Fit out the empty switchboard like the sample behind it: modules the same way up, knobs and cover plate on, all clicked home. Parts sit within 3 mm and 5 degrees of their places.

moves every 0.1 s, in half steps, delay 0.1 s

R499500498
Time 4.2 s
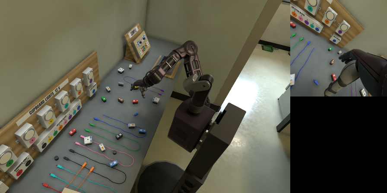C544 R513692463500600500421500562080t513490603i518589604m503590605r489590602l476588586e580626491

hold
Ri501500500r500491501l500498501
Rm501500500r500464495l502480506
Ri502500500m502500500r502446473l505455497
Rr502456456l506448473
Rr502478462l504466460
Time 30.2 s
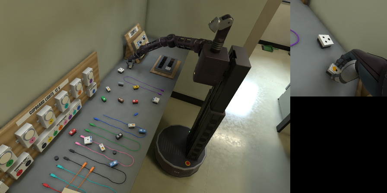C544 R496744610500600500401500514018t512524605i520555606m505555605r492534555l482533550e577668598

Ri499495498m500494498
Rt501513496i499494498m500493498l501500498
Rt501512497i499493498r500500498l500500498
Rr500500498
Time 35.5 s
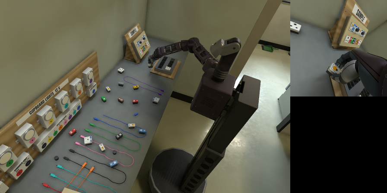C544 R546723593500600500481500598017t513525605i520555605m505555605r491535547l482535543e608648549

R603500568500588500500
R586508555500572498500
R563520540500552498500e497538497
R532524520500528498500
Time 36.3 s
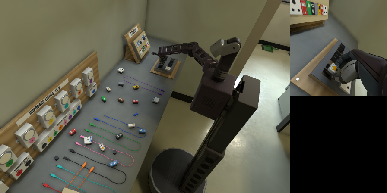C544 R565728606500600500536500593017t513525605i520555605m505555605r491535547l482535543e608655548

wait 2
R499500498
R496504499502498500500
R496512499
R499520498502498499500
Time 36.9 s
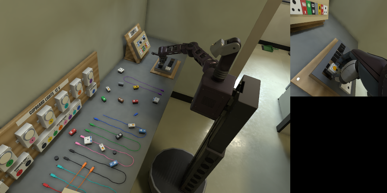C544 R564729607500600501535499594017t513525605i520555605m505555605r491535547l482535543e607656548

R499524498
R499522498t500512496r500501500
R500514498
R500506498
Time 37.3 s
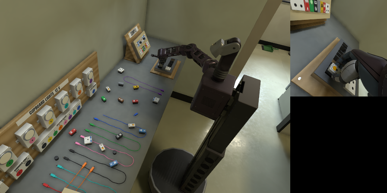C544 R564734607501600501535499594017t512525604i520555605m505555605r491536547l482535543e605659547

R501502496
hold
hold
hold
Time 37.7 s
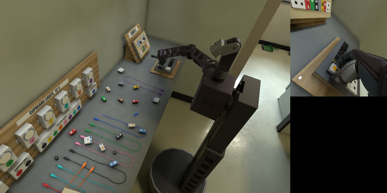C544 R564734607501600501535499594017t512525604i520555605m505555605r491536547l482535543e605660547

R500500498
R500504498t501509498i499496499m500495498
Rt500503500i500499500m500498500
Rt500499500i500501500m500501500
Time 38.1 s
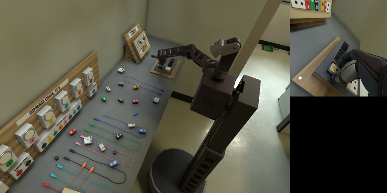C544 R564735607501600501534499594017t512525604i520555605m505555605r491536547l482535543e604660547

R500498498t500497500i500503500m500503500
R500492498t500496500i500505500m500505500
R500476498
R503466497t501506500i500495500m500495500r500498508l501498507
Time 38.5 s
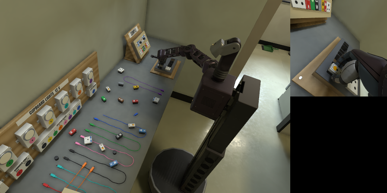C544 R564734607501600501534499594025t512521605i520559605m505559605r491536547l482535543e605659547

R503474497498500501500t501506500i500495500m500495500
Rt501506500i500495500m500494500
R502500499498500501500t500505500i500495500m500494500l500500502
R502502499498500501500t500505500i500495500m500494500r500500501
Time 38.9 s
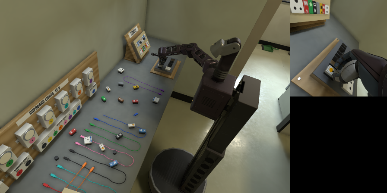C544 R564730607500600500534500594013t513527605i520554605m505553606r491534555l482533550e607657548

R502502499498500501500t500505500i500495500m500494500
R503500497498500501500t500505500i500494500m500494500
R501500496t500505500i500495500m500494500
R501502496t500505500i500494500m500495500
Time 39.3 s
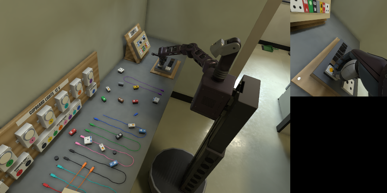C544 R564731607499600498534502594002t513532605i520548606m505546606r492534555l482533550e607658548

R500508498t500502499i500498499m500498499
R500514498t501507498i499496499m500496498r500500499l500500499
R501520496t501512496i498494498m500494497r500500497l500500498
R501524496t501513495i498493498m499493497l501500498
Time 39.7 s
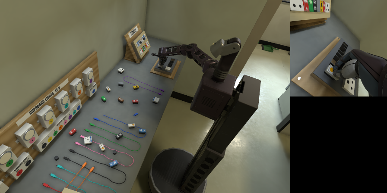C544 R564732607499600498535502594000t513536604i520544605m505542605r492534555l482533550e606659548

R500526498l501500498
R501524496r500500498l501501498
R501530496r500500498
R501534496r500500498l500500498
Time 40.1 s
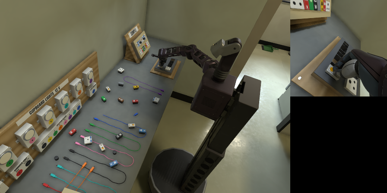C544 R564734607498600499535501594000t513537604i519543605m504541604r492534552l483533547e605661547

R501534496r500500498l500500498
R499522496i499496498m500496498
R499506496t501507498i500498499m501498499r500501500l500500501
R499488496t500499500i500503500m501504500r500500502l500500503
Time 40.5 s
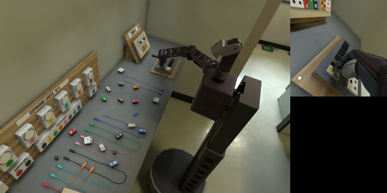C544 R564735607498600499535501594000t512537604i519542605m504541605r492534550l482534545e605661547

R499484496t500493500i500506500m501507500r500500505
Rt500493500i500505500m500507500
Rr500500504l500500501
Rr500500502l500500501
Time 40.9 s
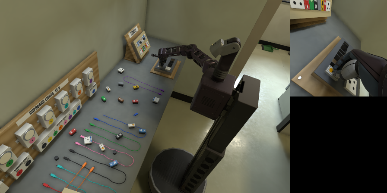C544 R564733607499600498534502594004t513531604i520548605m505548605r492534555l482533548e606659548

Rl500500501
Rl500500501
hold
R501490496e498490501
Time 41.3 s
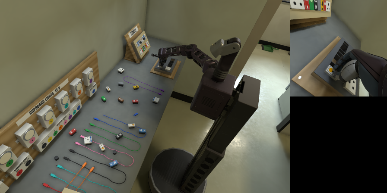C544 R564733607499600498534502594006t513530604i520548605m505549605r492534556l482533549e606659548

R500482498t500493500i500507500m500507500l501499501
R500466498t500481500i500519500m500519500
R502456499500500498500t500476500i500524500m500524500
R501456496502500499500m500518500
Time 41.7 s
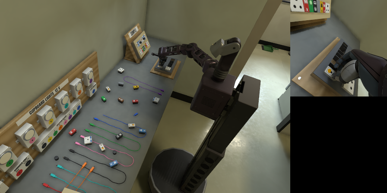C544 R564729607499600498534502594028t513519604i520559605m505560605r492534556l482533550e608655548

R501466496502500499500t500490500
R501480496502500499500
R500490498
hold
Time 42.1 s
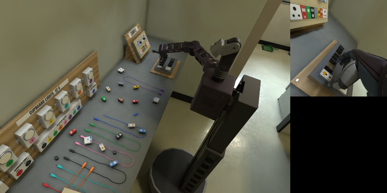C544 R564723607500600500534500594055t513505604i520573605m505573605r492534556l483532550e609653549

hold
hold
B500498503
B500493512
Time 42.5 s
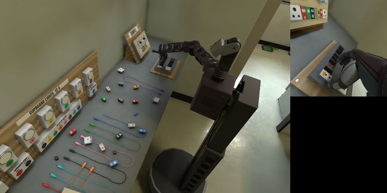C544 R564723607500600500534500594055t513505604i520573605m505573605r492534556l483532550e609653549

B500486525
B501479538
B502472549
B502467558
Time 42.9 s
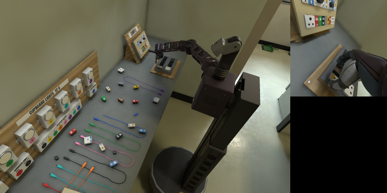C544 R550723608500600500524500597055t513505604i520573605m505573605r492534556l483532550e600653555

B502462567
B503460572
B503458576
B503457578
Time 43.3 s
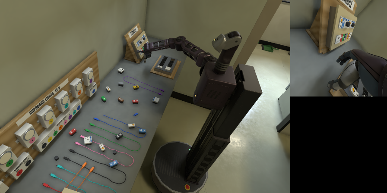C544 R520723604500600500503500600055t513505604i520573605m505574605r492534556l483532550e580653563

B503458575
B503459572
B503463566
B502468558
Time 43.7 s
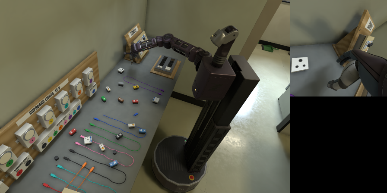C544 R492723595501600500482500598055t513505604i520573605m505574605r492534556l483532550e559653567

B501474548
B501480535
B501487523
hold
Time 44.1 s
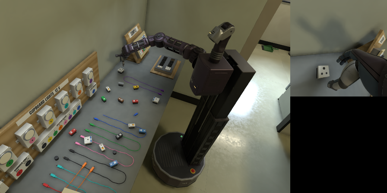C544 R477723587501600500470500596055t513505604i520573605m505574605r492534556l483532550e548653567

hold
hold
hold
hold
